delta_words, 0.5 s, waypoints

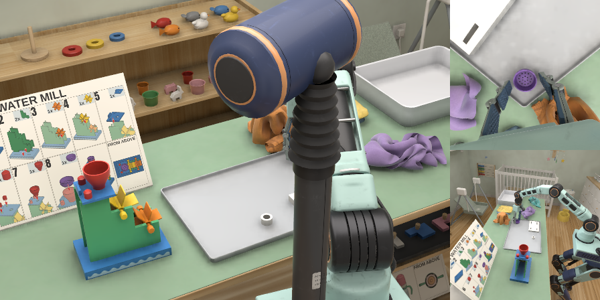R 177 1034 1596, 0 100 0, -100 0 5, 72. Base. Camera 1070, -2 54 84, 100 3 0

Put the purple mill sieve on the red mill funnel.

R right 0 cw 1 close 40
